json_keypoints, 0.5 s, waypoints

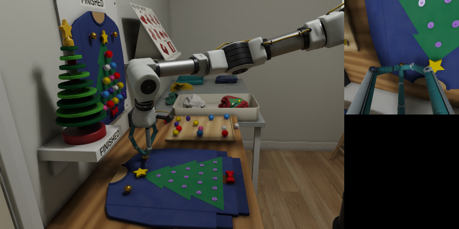R 716 -50 867, 16 -26 -95, 52 84 -15, 0, tips 0 -7 199, 4 1 197, -5 2 199. Base. Camera 466 717 1281, 17 -93 -32, -98 -16 -6
{"arm": {"points": [697.4, -19.0, 980.8, 711.0, -58.9, 868.0, 721.3, -42.0, 865.1], "thumb": [0.0, -6.8, 199.4], "index": [4.2, 0.6, 196.8], "middle": [-5.1, 1.7, 199.4]}, "base": [0.0, 0.0, 0.000]}

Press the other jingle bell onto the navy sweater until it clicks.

{"arm": {"points": [680.4, -88.6, 1012.4, 690.4, -133.6, 898.8, 711.6, -87.8, 893.8], "thumb": [0.0, -23.7, 199.6], "index": [20.7, 11.7, 199.2], "middle": [-20.3, 11.7, 199.6]}, "base": [0.4, 0.1, 0.000]}
